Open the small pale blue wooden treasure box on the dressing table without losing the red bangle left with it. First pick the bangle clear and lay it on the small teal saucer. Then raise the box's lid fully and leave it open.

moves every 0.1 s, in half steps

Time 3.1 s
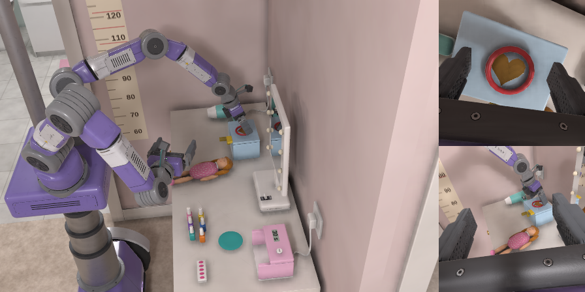C538 R459724537522507597598498478094e411654481 L513795650538592510528500404094e434693637

L500506500
L498510500500500500487e500510506
L498512500e498510508
L498512500e500510506
L500510500e500510506
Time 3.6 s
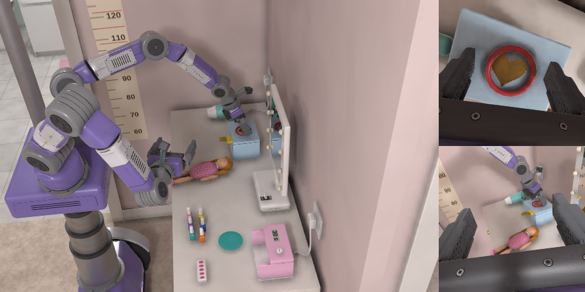C538 R459724537522507597598498478094e411654481 L513798650538592510527500404081e434695638

L500512500e500510504
L500512500e502510502
L500510500e502508500
L500512500e502510500
L500500500500500500500
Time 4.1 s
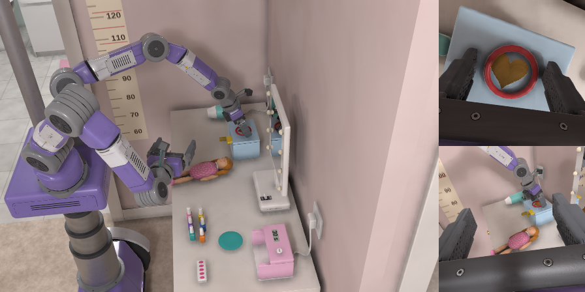C538 R459724536522507597598498478094e411654481 L513800650538592511528500404081e434697638

hold
hold
hold
hold
hold
hold
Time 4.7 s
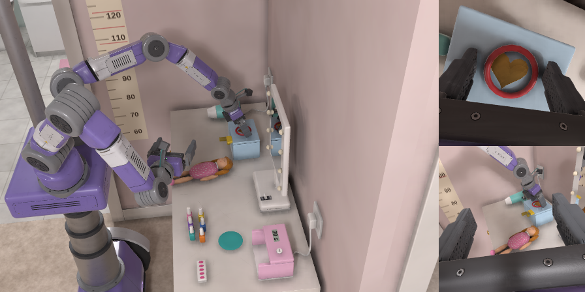C538 R459724537522507597598498478094e411654481 L513800650538592511528500404081e434696638

hold
L500500500500500500477
hold
hold
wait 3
L500498500
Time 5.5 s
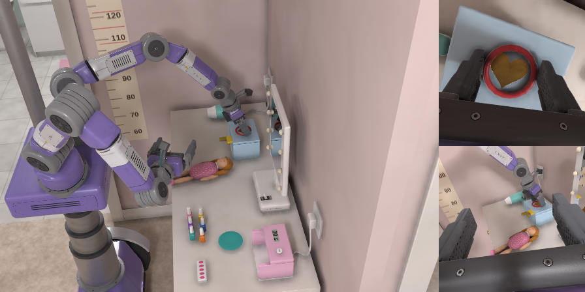C538 R459724537522507597598498478094e411654481 L513800650538592511528500404066e434696638

L500486500500500500490
L500472500
L494458496
L486450495
L490466499
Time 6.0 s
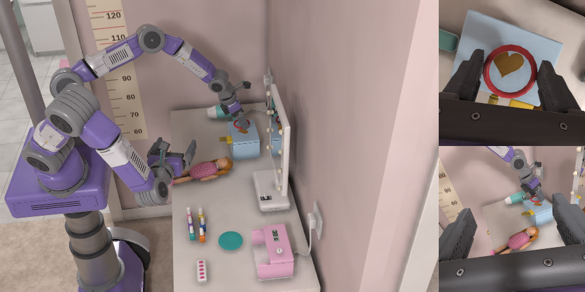C538 R459724537522507597598498478094e411654481 L511790649538592511528500404066e432688639

L496490500
hold
hold
L497498476500506500500
L495498450500514500500
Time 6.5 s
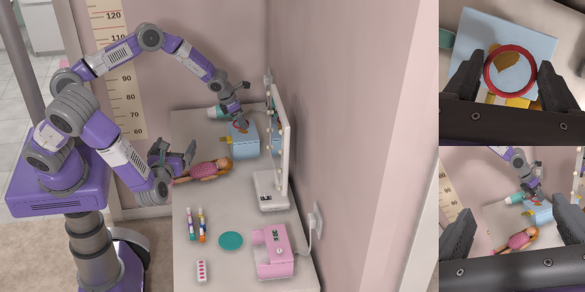C538 R459724537522507597598498478094e411654481 L511789645538592509524500403066e432687638

L494496428500522500500
L492496412500526500500
L489496402500530498500
L487496395498532498500
L488496390498534500500
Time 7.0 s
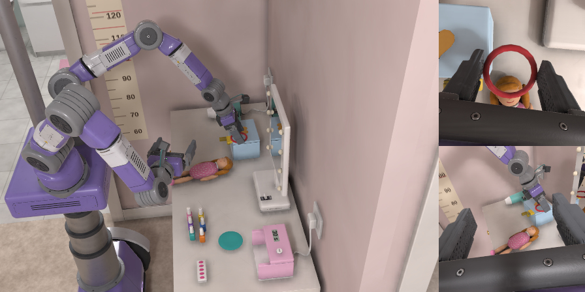C538 R459724537522507597598498478094e411654481 L508788619540592498497499400066e432681631

L488498390500534500500e508488460
L488500390500534498500e508492458
L486500391498534498500e508498464
L487502393498532500500
L489504392500532500500
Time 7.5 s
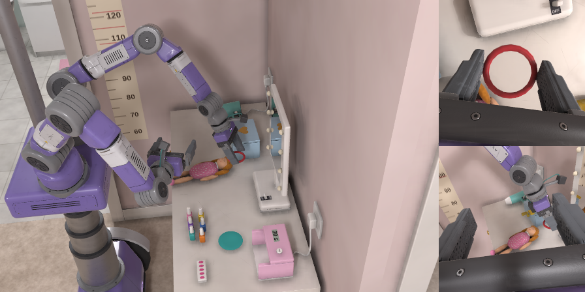C538 R459724537522507597598498478094e411654481 L504788589538591485465499406066e435680620

L487506393500534498500
L487508393498534498500
L487510393498532498500
L487512395500532498500
L485510393500534500500
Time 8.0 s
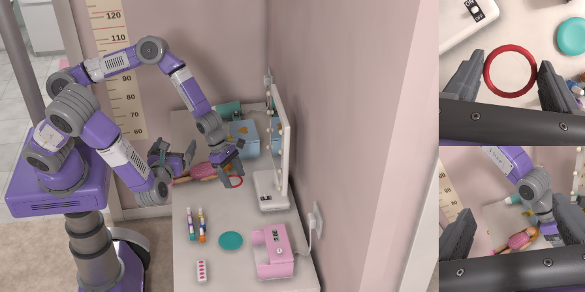C538 R459724537522507597598498478094e411654481 L501791559533591473437500422066e438686610

L485512393498534500500
L487516395498532498500
L487524397498532498500e512552453
L487540405500534498500
L488556415500532498500
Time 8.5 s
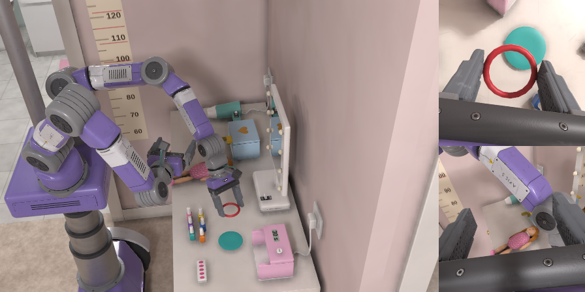C538 R459724537522507597598498478094e411654481 L497799531523590464416500446066e442701600

L491568434498518498500
L496568452498506498500
L496556468
L497542482
L500524494
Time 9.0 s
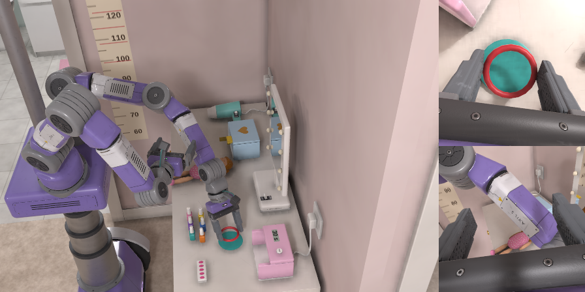C538 R459724537522507597598498478094e411654481 L495814521521590462413500451066e441719590

hold
hold
hold
L500512500
L502524500
L500524500
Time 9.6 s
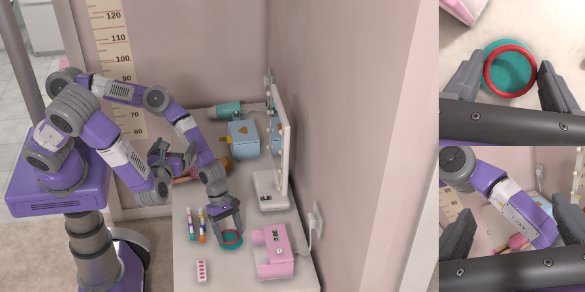C538 R459724537522507597598498478094e411654481 L495817521522590462413500451066e440722589

L500518500
L500512500
L500508500500500500511
L502504500
L500502500
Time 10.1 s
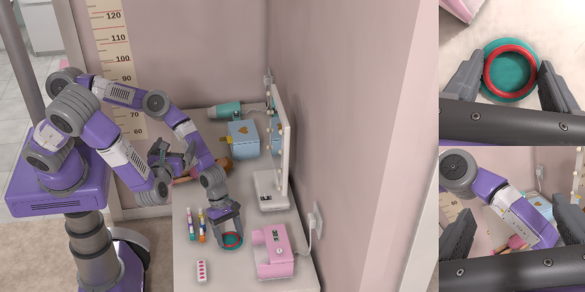C538 R459724537522507597598498478094e411654481 L495820521522590462413500451066e440725588

hold
L500500500
hold
hold
hold
hold
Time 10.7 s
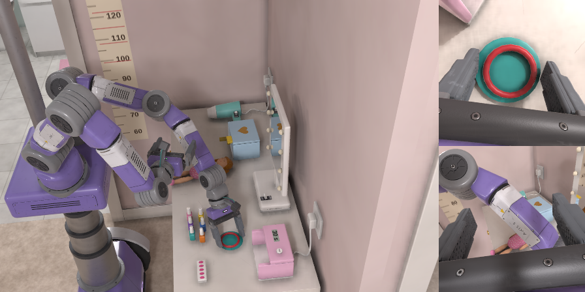C538 R459724537522507597598498478094e411654481 L495820521522590462413500451077e440725588

hold
L498478502
L496452506
L497430510500494500500
Re498500500 L495420518500488498500e505400512
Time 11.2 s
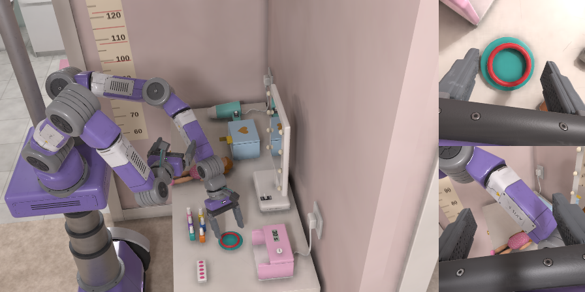C538 R459724537522507597598498478094e411654481 L495809523523590462415500448077e441715591

L496416536498480496500e494378508
L491424561498472494479e484374503
L490450585498468494500e471384487
L487474601496468494500
L489486607496468494500
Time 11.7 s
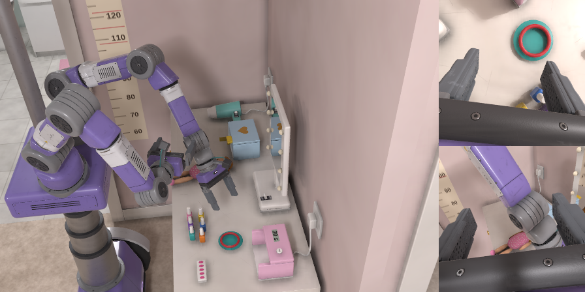C538 R459724537522507597598498478094e411654480 L492794544538586468432503427070e435683588

L491490609498468494500
L491492609498468492500
L492490611498468492500
L492492611498468492500
L491494609498468492500
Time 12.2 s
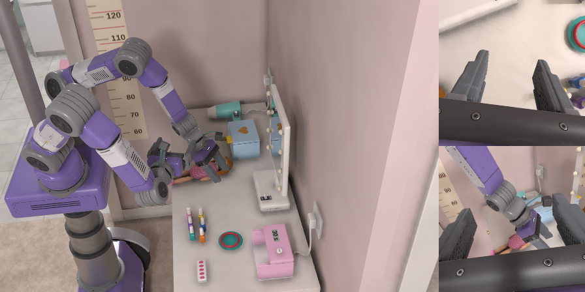C538 R459724537522507597598498478094e411654481 L489791574553582479458504409056e428675579

L489494609498468494500
L487492609498468494500e507494528
L488492611498468492500
L489492609498468492500
L489494609498468494500
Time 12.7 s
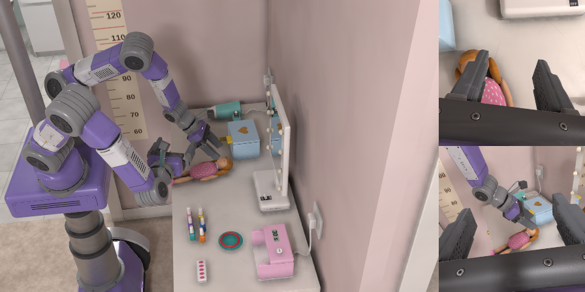C538 R459724537522507597598498478094e411654480 L486789605562578494488503401056e430674586

L488494611496468494500
L490496611496468492500
L495500606498470492500
L511516590500482496500
L525532569
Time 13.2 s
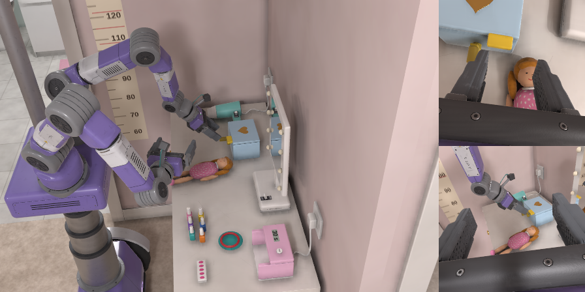C538 R459724537522507597598498478094e411654480 L486790633566575508511500401056e434677599

L528536541500498500500
L525532519
L516516503500500500500
L504504500
hold
L500500500
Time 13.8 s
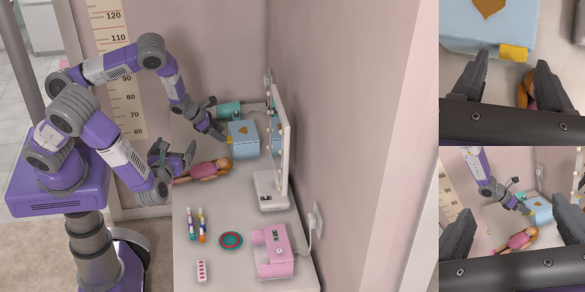C538 R459724537522507597598498478094e411654481 L491796637566575508512500401056e438684604

hold
L508506500
L514514501
L518522503
L522524503
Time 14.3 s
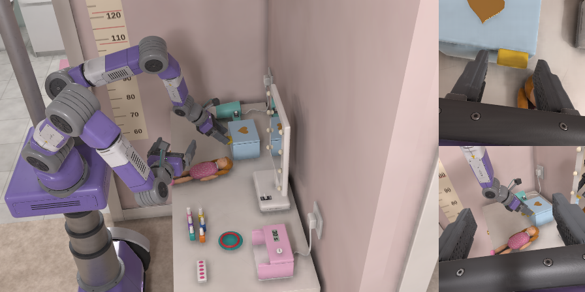C538 R459724537522507597598498478094e411654480 L494799637566575508512500401056e439687605

L518518503500500498500
L510512501
L506508500
L504506500
hold
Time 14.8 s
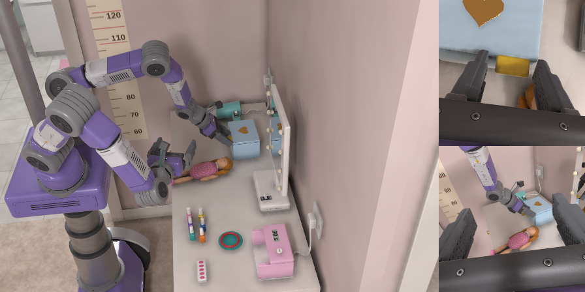C538 R459724537522507597598498478094e411654480 L497802637567574508512500401056e440691606

hold
L500500500500500500480
hold
hold
hold
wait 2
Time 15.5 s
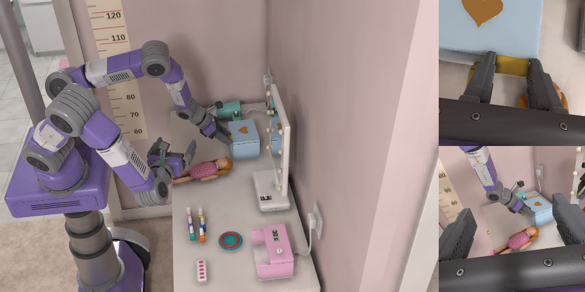C538 R459724537522507597598498478094e411654480 L497802637567574508512500401040e440691606

L500498502
L500488502
L502476502
L508462502
L514450501
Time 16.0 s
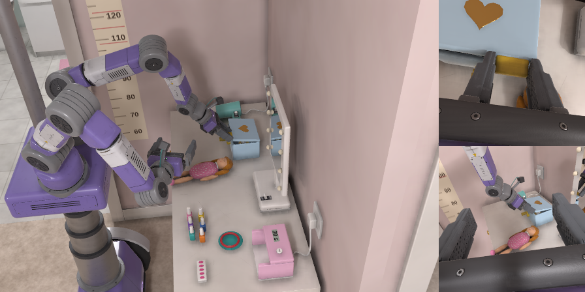C538 R459724537522507597598498478094e411654480 L498796637566575508512500401040e439687606

L524440503
L532434504
L544434504
L552442505
L562448505
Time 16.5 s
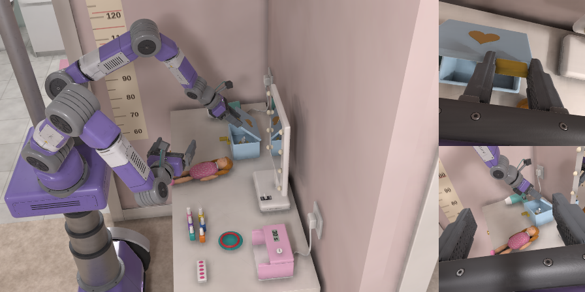C538 R459724537522507597598498478094e411654480 L508780639566575508512500401040e434675611

L566456507
L570468506
L570476506
L566486507
L562494507500502498506
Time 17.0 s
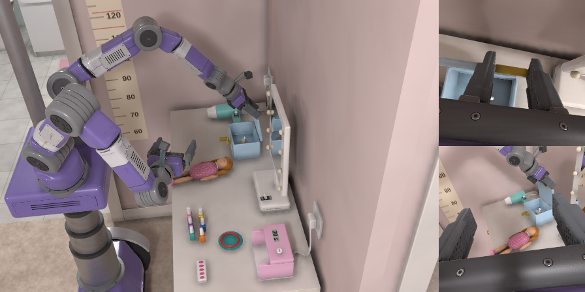C538 R459724537522507597598498478094e411654480 L527773641566575508512500401040e432678626

L550498505
L538502504
L528502503
L520502503
L512500501
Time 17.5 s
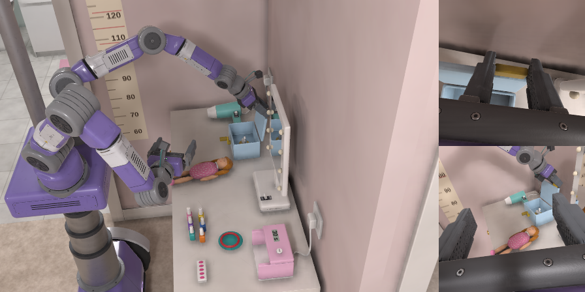C538 R459724537522507597598498478094e411654481 L535774642566575508512500401040e433688635

hold
hold
hold
L500498500500502498513
hold
hold
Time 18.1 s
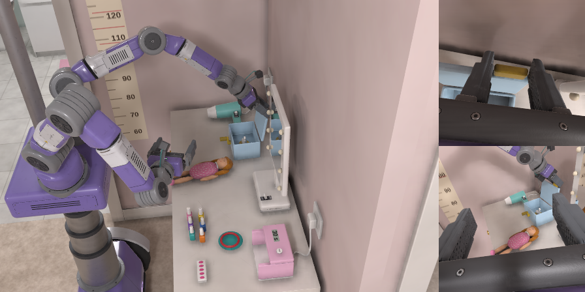C538 R459724537522507597598498478094e411654480 L535773642567574508512500401051e434689635

hold
hold
hold
L492494498
L478482495
L464466494
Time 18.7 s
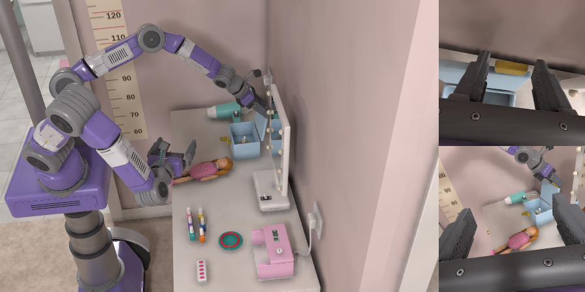C538 R460724537522507597598498478094e411654480 L533771641567574507511500401053e433685634

L452454492
L442446493500500502540
L436444493500500502540
L438444493500500500540
L441448491500500500540
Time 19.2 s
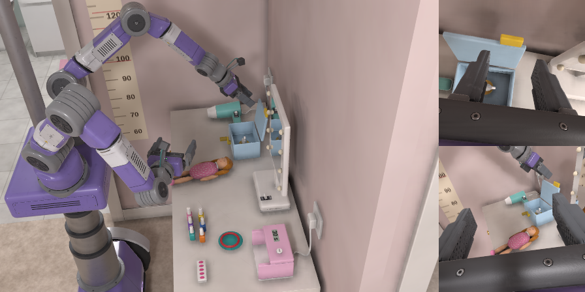C538 R459724537522507597598498478094e411654480 L517757640567574507511500401053e423663626

L452458492500498502540
L464468496500500502527
L478480497
L490494499
hold
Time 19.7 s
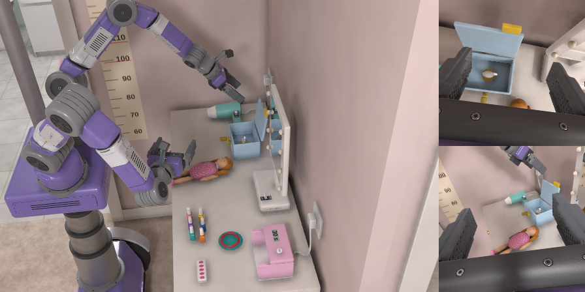C538 R459724537522507597598498478094e411654480 L509749639567574507511500401094e416654624

hold
hold
hold
hold
hold
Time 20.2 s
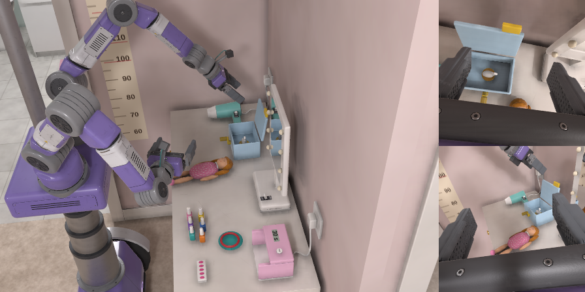C538 R459724537522507597598498478094e411654480 L509749639567574507511500401094e416654624

hold
hold
hold
hold
hold
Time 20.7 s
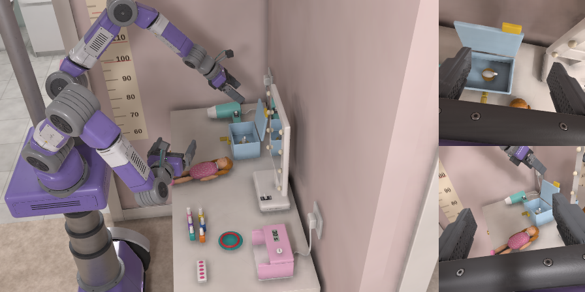C538 R459724537522507597598498478094e411654480 L509749639567574507511500401094e416654624

done
